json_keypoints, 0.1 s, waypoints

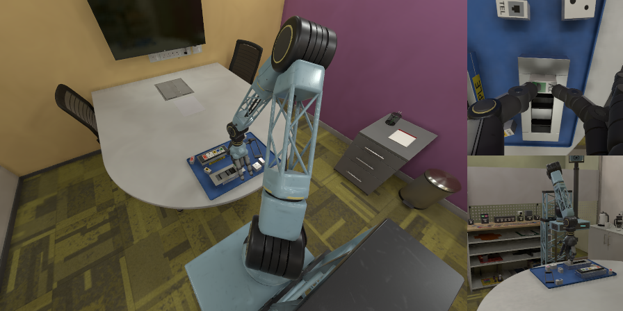R 554 -213 839, 0 0 -100, -100 1 0, 20, tips 0 -23 176, 30 106 172, 0 20 179, -30 106 172. Camera 6 161 1655, 56 -36 -75, -54 -84 0
{"arm": {"points": [553.8, -213.2, 958.7, 573.7, -212.9, 838.6, 533.5, -212.6, 838.7], "thumb": [0.0, -23.5, 176.4], "index": [30.3, 106.1, 171.6], "middle": [0.0, 20.1, 178.7], "ring": [-30.3, 106.1, 171.6]}}

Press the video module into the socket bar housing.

{"arm": {"points": [554.3, -212.9, 957.8, 566.5, -212.7, 837.8, 541.0, -212.8, 837.9], "thumb": [0.0, 8.6, 160.7], "index": [30.3, 107.9, 170.7], "middle": [0.0, -25.9, 150.7], "ring": [-30.3, 107.8, 170.7]}}
